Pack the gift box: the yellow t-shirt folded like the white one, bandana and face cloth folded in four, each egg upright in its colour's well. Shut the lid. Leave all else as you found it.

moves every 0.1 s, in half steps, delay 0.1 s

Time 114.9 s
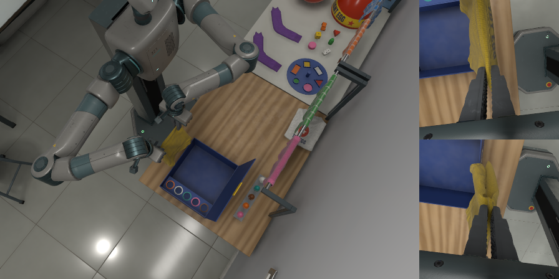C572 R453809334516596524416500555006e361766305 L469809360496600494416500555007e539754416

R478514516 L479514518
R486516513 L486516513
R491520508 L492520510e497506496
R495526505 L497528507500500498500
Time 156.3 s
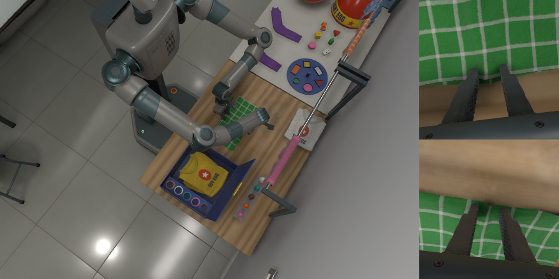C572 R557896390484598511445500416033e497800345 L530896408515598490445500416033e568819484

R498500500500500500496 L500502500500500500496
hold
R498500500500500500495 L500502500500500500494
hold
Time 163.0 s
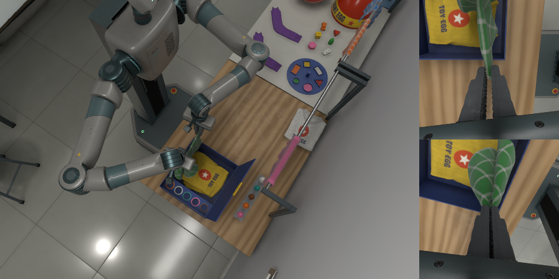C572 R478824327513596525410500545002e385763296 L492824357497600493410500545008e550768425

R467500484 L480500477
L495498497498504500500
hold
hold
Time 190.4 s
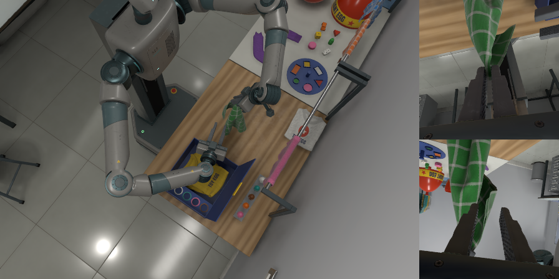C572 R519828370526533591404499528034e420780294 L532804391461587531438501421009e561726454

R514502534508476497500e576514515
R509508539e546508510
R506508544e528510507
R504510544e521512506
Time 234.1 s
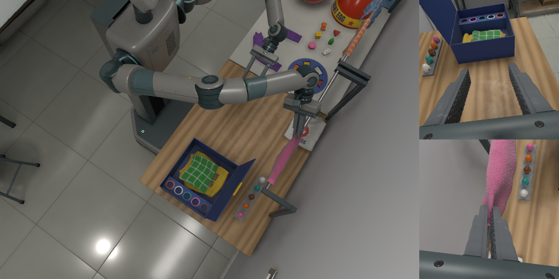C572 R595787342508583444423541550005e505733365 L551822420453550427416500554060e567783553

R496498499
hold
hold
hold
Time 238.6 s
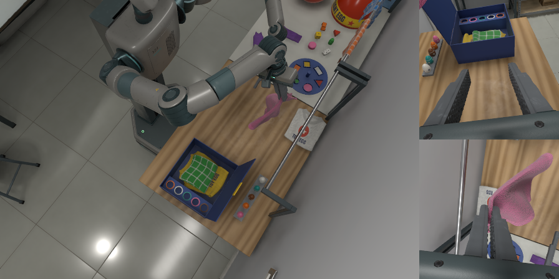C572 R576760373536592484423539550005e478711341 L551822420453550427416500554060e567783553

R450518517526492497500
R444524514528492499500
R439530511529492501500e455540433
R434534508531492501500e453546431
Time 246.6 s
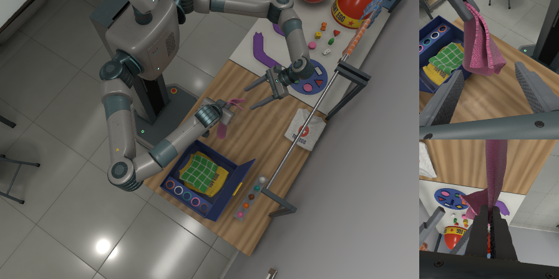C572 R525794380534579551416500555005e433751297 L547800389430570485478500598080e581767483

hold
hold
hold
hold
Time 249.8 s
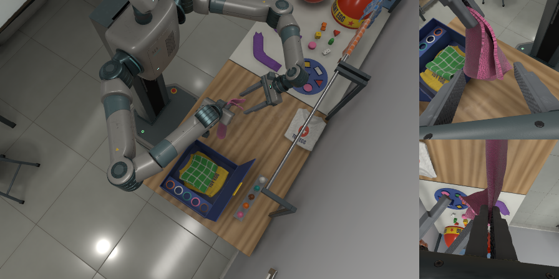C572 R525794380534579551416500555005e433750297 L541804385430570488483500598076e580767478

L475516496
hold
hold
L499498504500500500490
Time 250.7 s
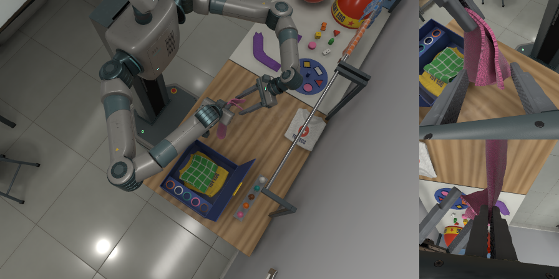C572 R525794380534579551416500555005e433750297 L538806385430570488483500598066e580769478

L498498502500500500490
hold
L498498502500500500490
hold
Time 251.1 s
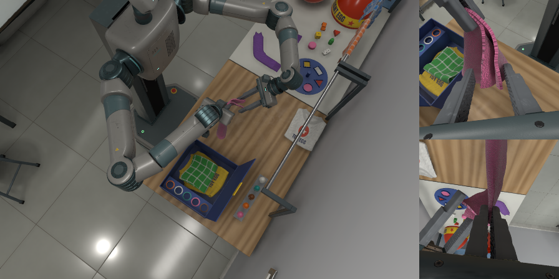C572 R525794380534579551416501555005e433750297 L538806385430571488483500598045e580769478

hold
hold
hold
hold
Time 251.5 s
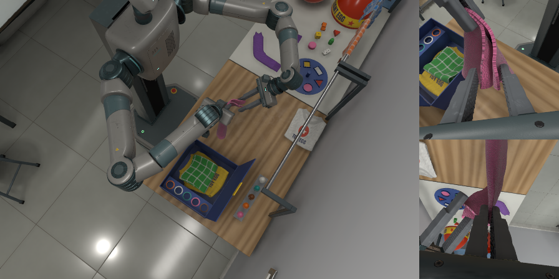C572 R525794380534579551416500555005e433750297 L538806385430571488483500598035e580769478

hold
hold
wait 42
L498498502498500500490
hold
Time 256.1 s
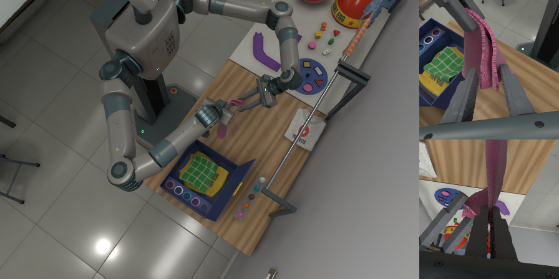C572 R525794380534579551416500555005e433750297 L538806385430571488483500598035e580769478

hold
L498498502500500500497
hold
hold
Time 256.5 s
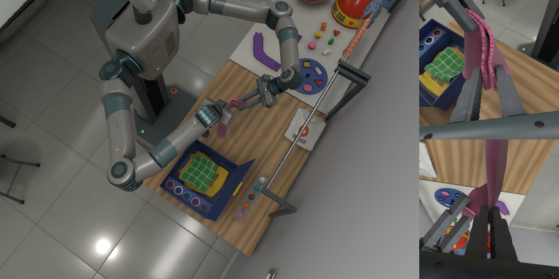C572 R525794380534579551416500555005e433750297 L538806385430571487483500598022e580769478

hold
L498498502500500500490
L498498502500500500490
hold
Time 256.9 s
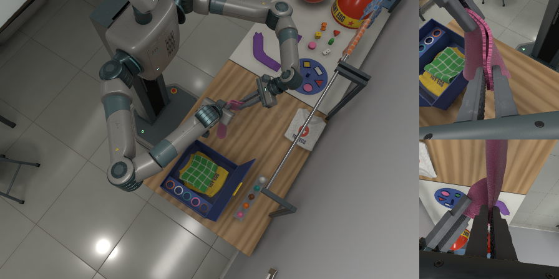C572 R525794380534579551416500555005e433750297 L538806385430571488483500598012e580769478

hold
hold
hold
L498498502500500500503
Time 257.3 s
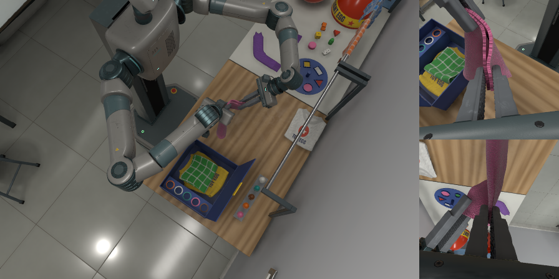C572 R525794380534579551416500555005e433750297 L538806385430571488483500598012e580769478

hold
L499498504500500500497
hold
hold
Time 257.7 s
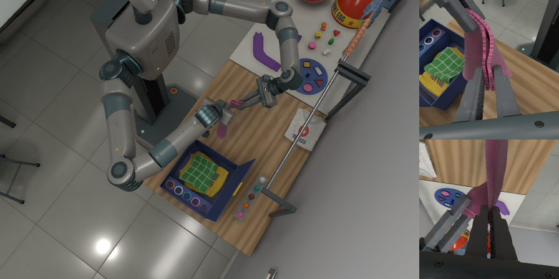C572 R525794380534579551416500555005e433750297 L538806385430571488483500598012e580769478

hold
hold
hold
hold
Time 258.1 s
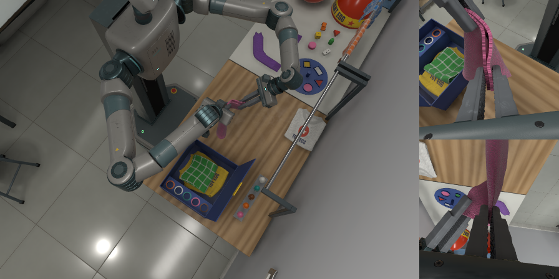C572 R525794380534579551416500555005e433750297 L538806385430571488483500598012e580769478

hold
hold
L498498502500500500494
L498498502500500500494
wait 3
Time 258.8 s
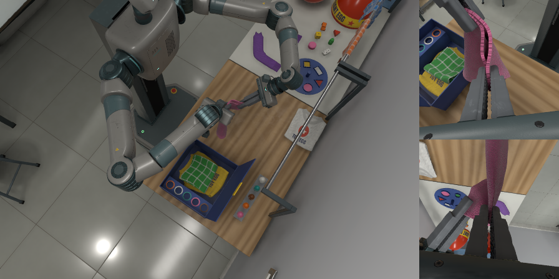C572 R525794380534579551416500555005e433750297 L538806385430571488483500598006e580769478

hold
L498500502500500500490
hold
hold
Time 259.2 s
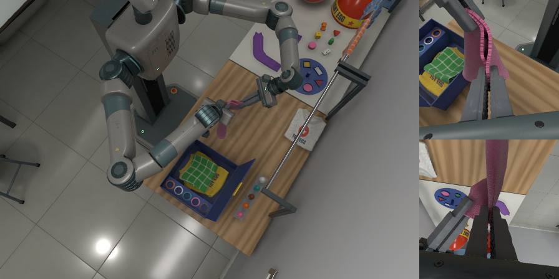C572 R525794380534579551416500555005e433750297 L538806385430571488483500598005e580769478

hold
hold
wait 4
L497498509500490500500
L498496513498478502500
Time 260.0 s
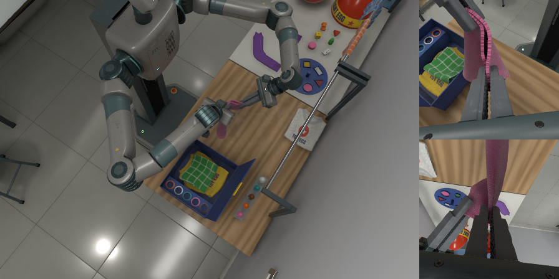C572 R525794380534579551416500555005e433750297 L538806385430570488483500598005e580769478

L497496517498470502500
L497496517498466502500
L495498515498466502500
L494498513499466504500
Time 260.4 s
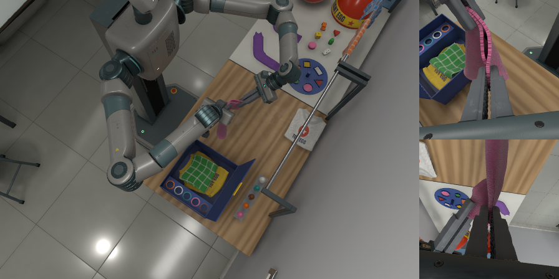C572 R525794380534579551416500555005e433750297 L537806387432570477468500595005e581770487

L494498513499466504500
L494498513499466504500e503494560
L494498513498466502500
L492498514498466502500
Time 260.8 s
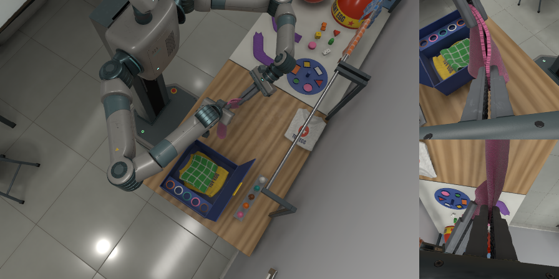C572 R525794380534579551416500555005e433751297 L537806388437568464450500587005e582770498

L490498512498464502500
L490498512498464502500
L492498512496464503500
L490500512496464503500
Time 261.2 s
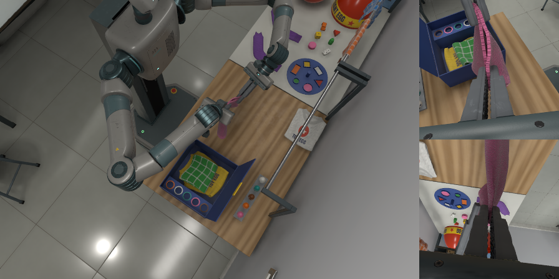C572 R525794380534579551416500555005e433751297 L535806390445567451433500574005e582768508

L488500512498464502500
L488500512498466502510
L492498510498478500506
L495498505498488500500
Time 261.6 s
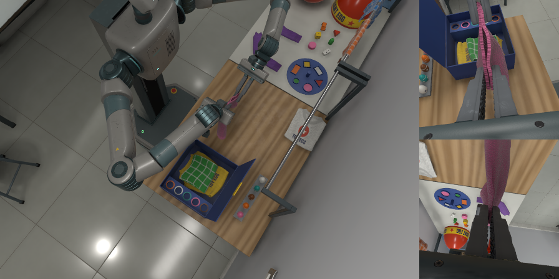C572 R525794380534579551416500555005e433751297 L534807392456566439419500559015e581766517

Le498490500
hold
hold
hold
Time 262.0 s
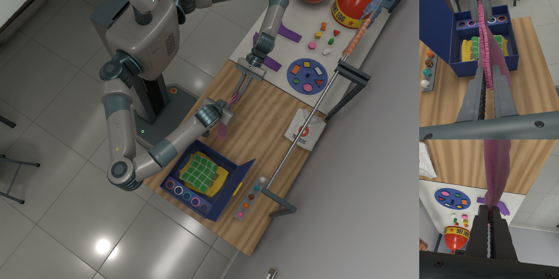C572 R525795380534579551416500555005e433752297 L534807393459565436416500554011e580764519

hold
hold
hold
hold
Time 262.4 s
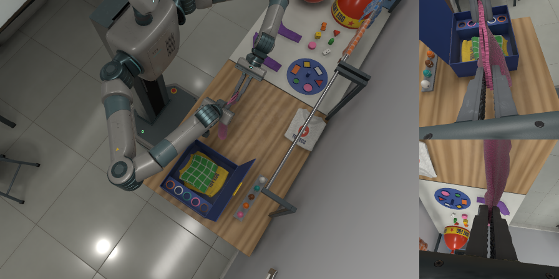C572 R525794380534579551416501555005e433752297 L534806393459565436416500554011e580763519

hold
hold
hold
hold
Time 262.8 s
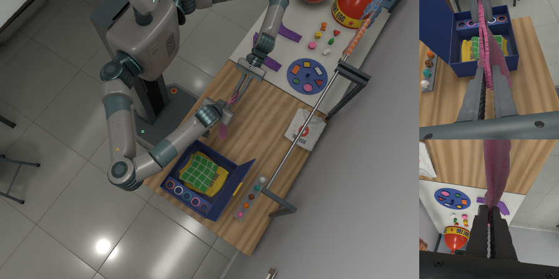C572 R525794380534579551416500555005e433752297 L534807393459565436416500554011e580764519

hold
hold
hold
hold
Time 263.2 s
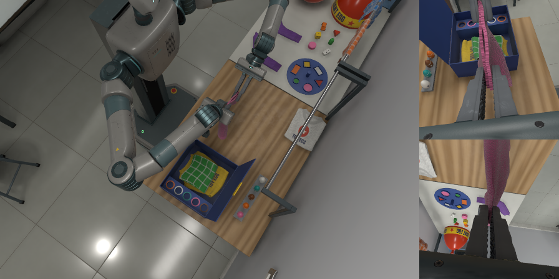C572 R525794380534579551416500555005e433752297 L534806393459565436416500554011e580764518

hold
hold
hold
hold
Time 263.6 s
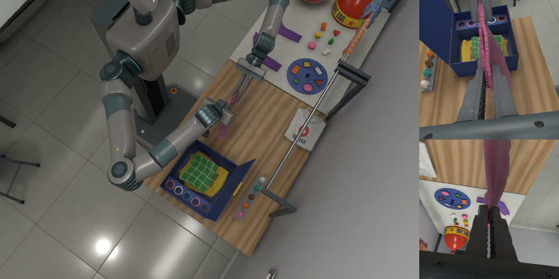C572 R525794380534579551416500555005e433752297 L534806393459565436416500554011e580764518

hold
hold
hold
hold
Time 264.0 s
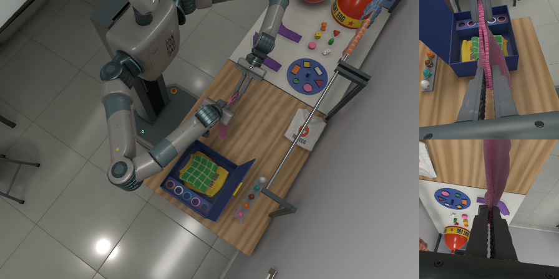C572 R525794380534579551416500555005e433752297 L534806393459565436416500554011e580764518

L499496506
L502492512500500500494
L504492511500500500494
hold
hold
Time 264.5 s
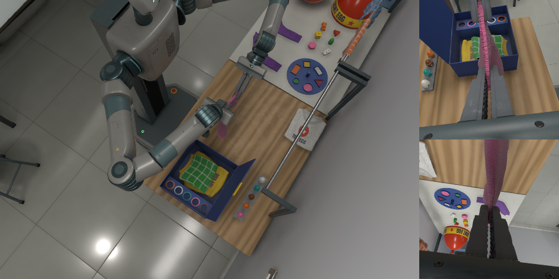C572 R525794380534579551416500555005e433752297 L534806394459565436416500554006e580763520

L498500502
hold
L498500502500500500490
hold
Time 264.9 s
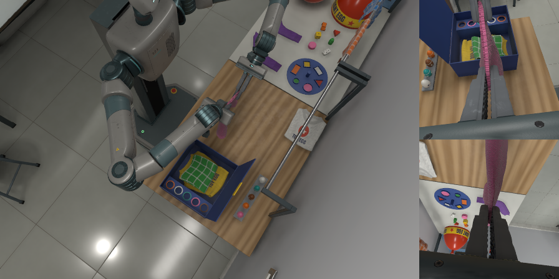C572 R526794380534579551416500555005e433752297 L534806394459565436416500554006e580764520

L498498502502500498500
R496500499502500500500 L499494504507500495500e501476486
R493502497504500499500 L499490506514500489500
R491504494506500499500 L499488506520500486500
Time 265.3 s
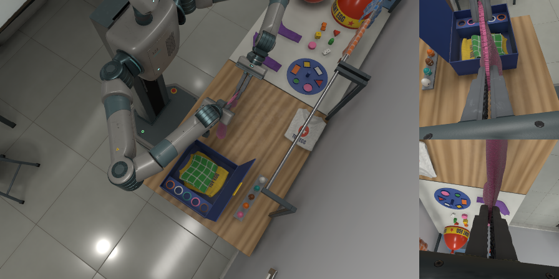C572 R526795380534578552416500555005e433752297 L534805394460567438416500554005e580763520

R488506492506500497500 L496488503522500486500
R488504488506500497500 L494488499522500486500
R485504486 L491488496520500486500
R483504485504500499500 L489488494518500487500
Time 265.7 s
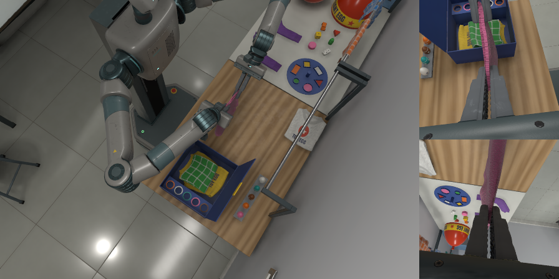C572 R524796379536576554416500555005e430753296 L534803394465577447416500554005e580754513

R481504485 L486488492518500489500
R479506483504500497500 L484490491516500489500
R479506483 L482492489515500491500
R476508482 L481496487513500492500
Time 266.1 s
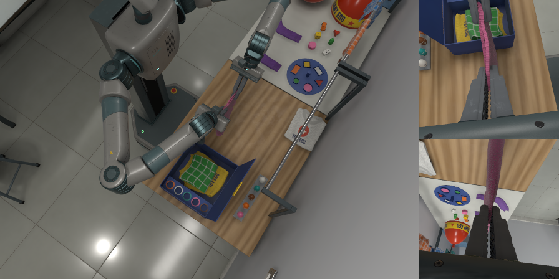C572 R521797376537575556416500555005e425756295 L532802392471584455416500554005e579746504

R476506480 L481496485511500492500e489464449
R476508478 L479500483511500492500e489466447
R473508476 L476500482509500494500
R469508473 L472502479509500494500
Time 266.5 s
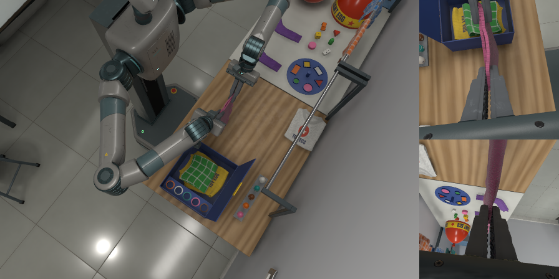C572 R518798372537574556416501555005e420758294 L529802389475589461416500554005e578740496

R464508470498500502500 L469502473509500494500
R461508466 L464504470507500495500
R457508463496500503500 L459504467507500495500
R454510461 L458506467507500495500
